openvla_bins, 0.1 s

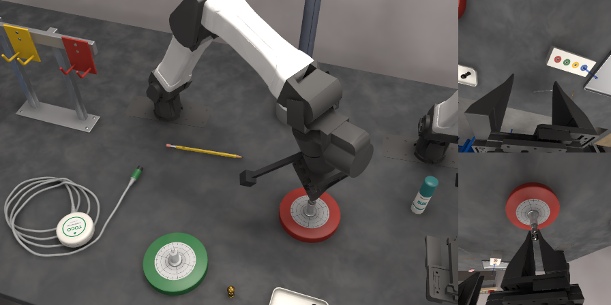R 153 78 900, 35 51 78, -30 -73 61, 13. L 358 182 771, -1 61 79, 98 18 -13, 75. Camera 827, -2 -63 -77

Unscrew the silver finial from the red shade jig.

129 129 127 127 100 95 36 128 128 128 128 128 128 255
